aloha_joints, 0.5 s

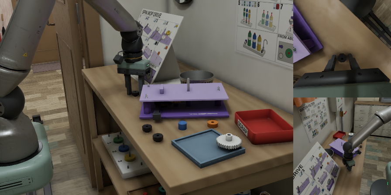R joints 19 24 42 114 -20 50 -8, 472 126 815, 0 0 -100, -68 74 0, 40. Torso joints 354. Base. Camera 128 -935 1214, 32 88 -35, 93 -36 -5
[0.325, 0.413, 0.734, 1.984, -0.354, 0.873, -0.145, 0.36, 0.354, 0.000, 0.000, 0.000]

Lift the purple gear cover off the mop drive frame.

[0.387, 0.333, 0.775, 1.929, -0.275, 0.985, -0.248, 0.36, 0.354, 0.000, 0.000, 0.000]
